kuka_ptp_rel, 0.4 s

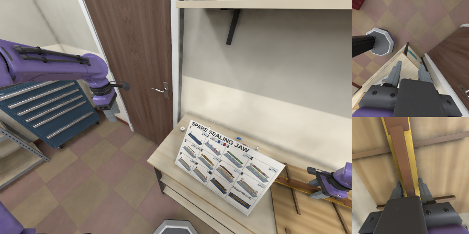R joints 142 107 27 75 54 90 -120, 336 -675 33, 0 0 -100, -94 33 0, 42. L joints 161 9 -1 94 13 -78 120, 510 300 347, 0 0 -100, 99 14 0, 46. Torso joints 808. Base. Camera 132 4 708, 72 3 -69, 5 -100 0

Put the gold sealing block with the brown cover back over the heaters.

R: PTP_REL {A1 -9.83, A2 0.88, A3 18.66, A4 6.09, A5 -6.66, A6 12.72, A7 -3.88}
R: GRIP(30.1)
L: PTP_REL {A1 0.12, A2 0.22, A3 -0.17, A4 0.17, A5 -0.13, A6 0.13, A7 -0.22}
